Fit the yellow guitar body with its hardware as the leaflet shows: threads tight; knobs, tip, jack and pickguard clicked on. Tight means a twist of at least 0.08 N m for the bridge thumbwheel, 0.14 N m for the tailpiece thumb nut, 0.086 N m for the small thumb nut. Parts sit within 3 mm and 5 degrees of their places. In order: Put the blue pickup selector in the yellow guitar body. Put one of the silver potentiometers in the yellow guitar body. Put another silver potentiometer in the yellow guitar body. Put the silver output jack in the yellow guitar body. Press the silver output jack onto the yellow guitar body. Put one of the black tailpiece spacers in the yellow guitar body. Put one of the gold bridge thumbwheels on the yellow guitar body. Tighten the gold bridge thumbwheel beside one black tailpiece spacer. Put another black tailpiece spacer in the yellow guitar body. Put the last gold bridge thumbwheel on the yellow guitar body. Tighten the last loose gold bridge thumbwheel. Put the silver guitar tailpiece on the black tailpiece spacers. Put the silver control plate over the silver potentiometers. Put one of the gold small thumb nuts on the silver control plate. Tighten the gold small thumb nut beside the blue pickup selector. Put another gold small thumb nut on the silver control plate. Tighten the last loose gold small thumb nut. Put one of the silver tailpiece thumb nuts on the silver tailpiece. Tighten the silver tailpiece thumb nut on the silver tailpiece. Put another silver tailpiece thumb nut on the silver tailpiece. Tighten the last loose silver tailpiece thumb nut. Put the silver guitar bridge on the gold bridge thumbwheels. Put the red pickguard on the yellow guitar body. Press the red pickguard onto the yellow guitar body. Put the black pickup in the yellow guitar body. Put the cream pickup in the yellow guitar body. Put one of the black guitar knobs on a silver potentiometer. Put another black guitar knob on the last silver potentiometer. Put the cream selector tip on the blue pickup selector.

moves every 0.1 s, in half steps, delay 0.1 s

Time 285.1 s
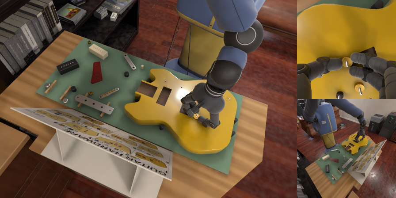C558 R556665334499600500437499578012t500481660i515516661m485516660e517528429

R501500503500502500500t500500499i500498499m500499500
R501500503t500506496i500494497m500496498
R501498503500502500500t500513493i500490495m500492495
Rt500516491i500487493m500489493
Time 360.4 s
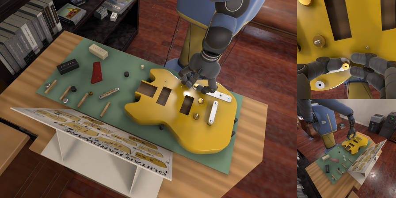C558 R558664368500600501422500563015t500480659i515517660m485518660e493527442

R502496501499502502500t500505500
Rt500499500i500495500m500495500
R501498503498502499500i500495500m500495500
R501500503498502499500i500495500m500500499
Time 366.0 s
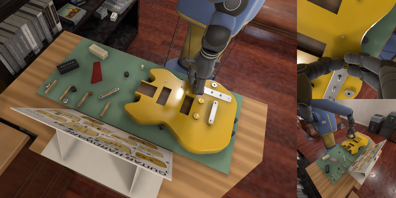C558 R558664370500600500515500599003t500483659i515505657m485512660e485536441

R505500510500602500500e479536493
R506498508500602500500e482536491
R506498508500602500500e482536490
R506498508500596500500e484532490
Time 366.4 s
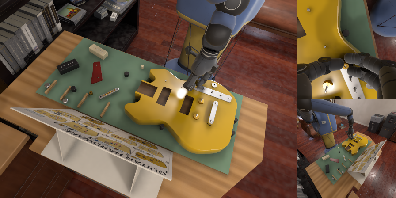C558 R559664371500600499578500563002t500484659i515505657m485512661e480542439

R506500506500560500500e489522494
R505500504500524500500e497512497
hold
hold
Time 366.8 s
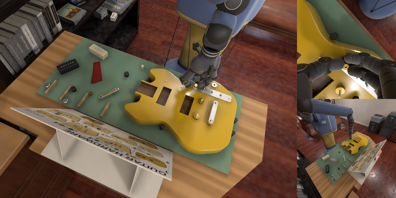C558 R559664371500600499595500531002t500484659i515505657m485513661e479546438

R503500503502498501500t500505497m500494496
R502498501502490501500t500502499m500498499
R500498500500456500500t500499500i500501500m500501500
R498498499500422500500t500498500i500502500m500502500e509480505
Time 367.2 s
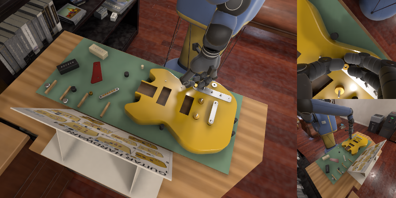C558 R559664371500600500593500537002t500484659i515505657m485513661e479546438

R497498497500406500500t500496500i500504500m500504500
R498498493500402500500t500495500i500505500m500504500
R498498493500402500500t500497500i500509502e517472506
R500496494500400500500t500501500i500508502m500501499
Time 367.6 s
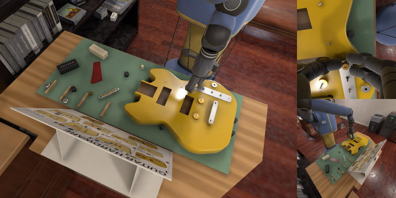C558 R558664370500600500549500587011t500479659i515509657m485517661e481541439

R501496496500400500500t500502500i500506502
R502498494500400500500e524470504
R502500494500400500500i500502501
R504500495500398500500
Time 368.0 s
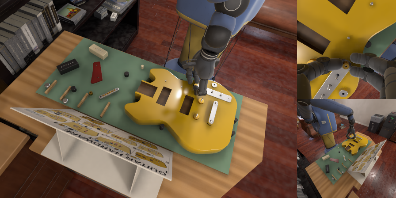C558 R558664369500600501479499598014t500481659i515516660m485517660e486534441

R506500496498398499500e527472503
R506498496498412499500
R504498499500452500500
hold
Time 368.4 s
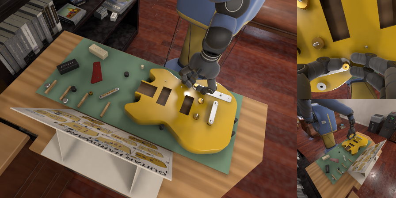C558 R558664368500600500423500564014t500481659i515517660m485517660e492527441

hold
hold
hold
Rt500505500i500495500m500495500
hold
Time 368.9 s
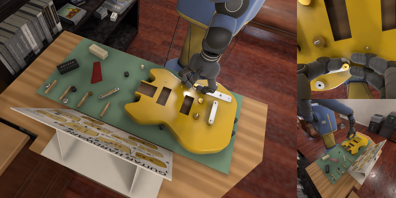C558 R558664368500600501422500563014t500481659i515517660m485517660e493527442

R504498501497502501500t500501500i500495500m500495500
Rt500499500i500495500m500495500
R501498503500502500500i500495500m500500499
R502498501500504500500i500495500m500501499
